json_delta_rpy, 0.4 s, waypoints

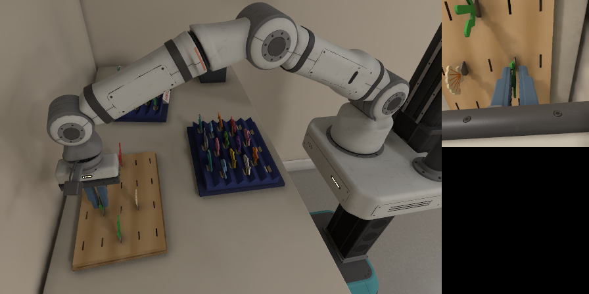R 768 105 64, 0 0 -100, 100 2 0, 8. Base. Camera 621 550 590, -20 -73 -65, -97 22 6

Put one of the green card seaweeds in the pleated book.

{"arm": {"position": {"x": 0.0, "y": 0.0, "z": 8.0}, "rotation": {"roll": -0.3, "pitch": 0.2, "yaw": 0.0}, "grip": 0.00}, "base": {"forward": 0.1, "left": 0.0, "turn_left": 0.0}}
